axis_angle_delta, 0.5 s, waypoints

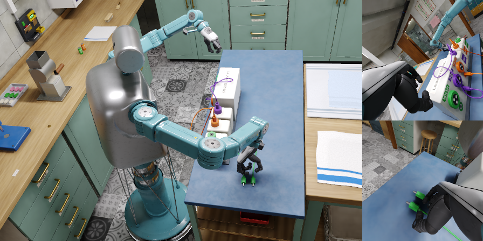R 411 -467 913, 16 -52 -84, -81 41 -41, 14, tips 17 26 107, 17 67 107, 6 44 74. L 544 142 1131, 9 -33 -94, -24 91 -34, 14, tips 17 -27 107, 17 -68 107, 6 -44 74. Base. Camera -40 -1258 2158, 17 70 -69, 92 -36 -15

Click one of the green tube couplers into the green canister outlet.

right position: -0.6 -1.7 -2.3; rotation: 0.15 0.30 -0.94 2.9; gripper: 1.5; thumb: 0.0 -0.1 0.0; index: 0.0 0.0 0.0; middle: 0.0 0.0 0.0
left position: 0.0 0.0 0.0; rotation: 0.40 0.90 0.16 0.3; gripper: 1.5; thumb: 0.0 0.0 0.0; index: 0.0 0.0 0.0; middle: 0.0 0.0 0.0
base: 0.0 0.0 0.0
